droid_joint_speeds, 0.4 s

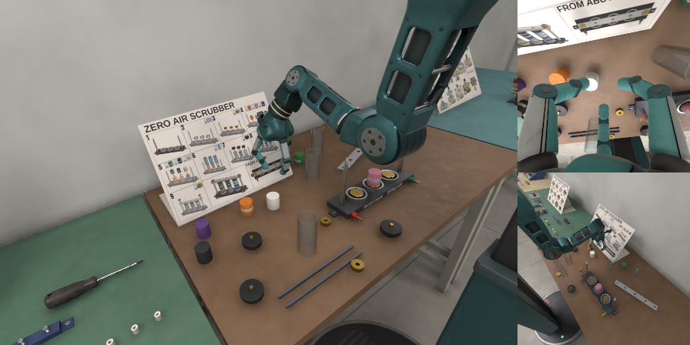R joints 5 4 104 31 -83 129, 443 26 922, 0 -1 -100, -65 -76 1, 50, tips 0 -34 152, 28 16 152, -29 17 152. Torso joints 811. Base. Camera -113 436 1336, 72 -45 -53, -57 -82 -8

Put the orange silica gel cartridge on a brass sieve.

[-0.59, 0.14, -0.55, 0.05, 0.35, -0.23, 0.66, 0.000, 0.000, 0.000, 0.000, 0.000, 0.000, 0.000, 0.000, 0.000, 0.000, 0.000, 0.000, 0.000]
